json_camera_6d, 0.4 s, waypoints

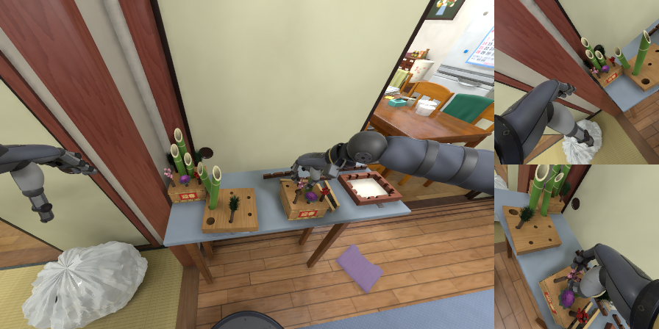R 182 59 546, -1 74 67, -65 -51 56, 24, tips 15 28 124, 24 65 125, 6 67 125, -10 41 58, -22 41 53. L -363 53 339, -1 74 67, 5 67 -74, 96, tips 15 12 123, 21 -106 124, 4 -106 125, -13 -107 122, -28 -104 102. Camera 601, 1 -74 -67
{"right": {"position": [0.182, 0.059, 0.546], "rotation": [-0.761, 0.426, -0.489, -0.648, -0.514, 0.562], "gripper": 0.024, "thumb": [0.015, 0.028, 0.124], "index": [0.024, 0.065, 0.125], "middle": [0.006, 0.067, 0.125], "ring": [-0.010, 0.041, 0.058], "little": [-0.022, 0.041, 0.053]}, "left": {"position": [-0.363, 0.053, 0.339], "rotation": [0.999, -0.024, 0.045, 0.049, 0.668, -0.743], "gripper": 0.096, "thumb": [0.015, 0.012, 0.123], "index": [0.021, -0.106, 0.124], "middle": [0.004, -0.106, 0.125], "ring": [-0.013, -0.107, 0.122], "little": [-0.028, -0.104, 0.102]}}

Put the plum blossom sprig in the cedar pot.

{"right": {"position": [0.183, 0.067, 0.554], "rotation": [-0.759, 0.426, -0.493, -0.651, -0.513, 0.560], "gripper": 0.009, "thumb": [0.016, 0.032, 0.123], "index": [0.024, 0.063, 0.125], "middle": [0.006, 0.065, 0.124], "ring": [-0.010, 0.041, 0.058], "little": [-0.021, 0.040, 0.055]}, "left": {"position": [-0.364, 0.052, 0.340], "rotation": [0.999, -0.027, 0.044, 0.051, 0.670, -0.741], "gripper": 0.096, "thumb": [0.015, 0.012, 0.123], "index": [0.021, -0.106, 0.124], "middle": [0.004, -0.106, 0.125], "ring": [-0.013, -0.107, 0.122], "little": [-0.028, -0.104, 0.102]}}
